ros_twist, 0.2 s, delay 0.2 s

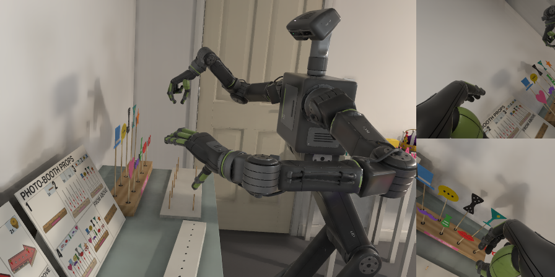R 491 -314 1140, 1 5 -100, 100 -8 0, 17, tips 15 31 124, 24 62 125, 6 63 125, -10 40 66, -21 39 59. L 446 423 1107, 55 -56 -62, -43 44 -79, 96, tips 15 12 123, 21 -106 124, 4 -106 125, -13 -107 122, -28 -104 102. Base. Camera 452 1234 1371, -6 -97 -24, -100 5 8

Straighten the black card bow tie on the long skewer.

finished: true
